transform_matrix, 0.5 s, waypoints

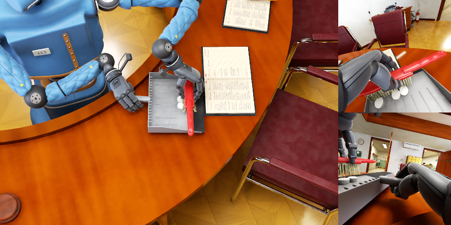R 483 250 42, 64 42 -64, 76 -23 61, 0, tips 16 42 121, 24 51 123, 6 48 123, -13 48 121. L 537 439 97, 36 -13 -92, -33 -94 1, 30, tips 17 -21 124, 25 -67 125, 6 -68 124, -14 -66 121. Camera 1279 114 1495, -44 14 -89, 32 95 -1
right matrix: -0.113 0.758 0.642 0.483 0.879 -0.225 0.421 0.250 0.464 0.612 -0.641 0.042; gripper: 0.000; thumb: 0.016 0.042 0.121; index: 0.024 0.051 0.123; middle: 0.006 0.048 0.123; ring: -0.013 0.048 0.121
left matrix: 0.875 -0.328 0.357 0.537 -0.299 -0.945 -0.134 0.439 0.381 0.010 -0.924 0.097; gripper: 0.030; thumb: 0.017 -0.021 0.124; index: 0.025 -0.067 0.125; middle: 0.006 -0.068 0.124; ring: -0.014 -0.066 0.121

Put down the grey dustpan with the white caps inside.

right matrix: -0.202 0.779 0.593 0.517 0.859 -0.150 0.490 0.196 0.471 0.608 -0.639 0.072; thumb: 0.020 0.060 0.113; index: 0.023 0.039 0.117; middle: 0.006 0.044 0.121
left matrix: 0.830 -0.446 0.335 0.508 -0.408 -0.895 -0.181 0.449 0.381 0.014 -0.925 0.147; gripper: 0.016; thumb: 0.020 -0.050 0.116; index: 0.024 -0.050 0.120; middle: 0.006 -0.060 0.121; ring: -0.014 -0.062 0.119
